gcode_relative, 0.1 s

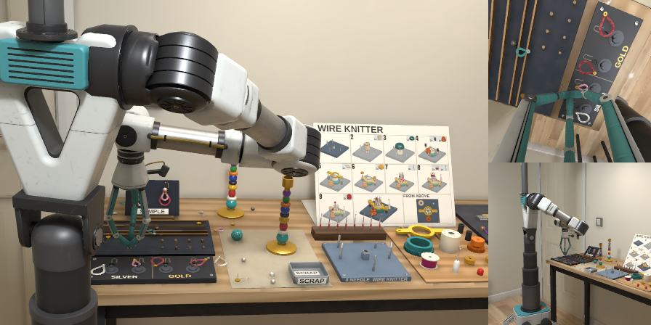R 321 -30 58, 0 1 -100, -100 -7 0, 0, tips 0 -6 199, 5 3 199, -5 3 200. Base. Camera -911 -409 720, 94 9 -33, 12 -99 7

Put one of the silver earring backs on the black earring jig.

G91 G1 X-10.6 Y6.8 Z-2.9 A0.0 B0.1 C4.3 S0.6
